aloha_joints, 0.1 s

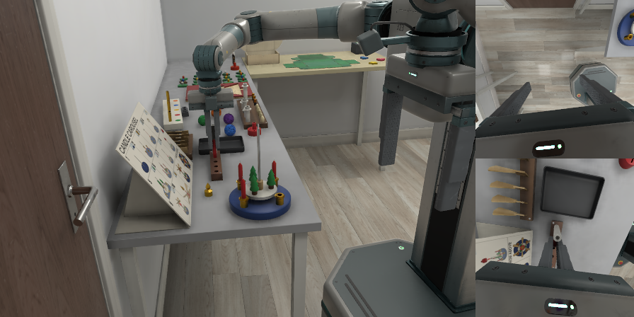R joints 86 43 -94 103 -94 84 -22, 604 -232 66, 0 0 -100, -99 14 0, 10. L joints 106 80 -84 125 105 -106 47, 414 441 260, 0 0 -100, 0 -100 0, 128. Torso joints 582. Base. Camera 766 892 541, -18 -89 -42, -97 22 -4
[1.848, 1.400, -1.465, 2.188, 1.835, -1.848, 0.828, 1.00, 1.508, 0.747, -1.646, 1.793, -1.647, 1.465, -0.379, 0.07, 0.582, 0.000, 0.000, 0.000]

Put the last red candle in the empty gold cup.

[1.848, 1.400, -1.465, 2.188, 1.835, -1.847, 0.828, 1.00, 1.557, 0.740, -1.620, 1.810, -1.599, 1.517, -0.361, 0.04, 0.582, 0.000, 0.000, 0.000]
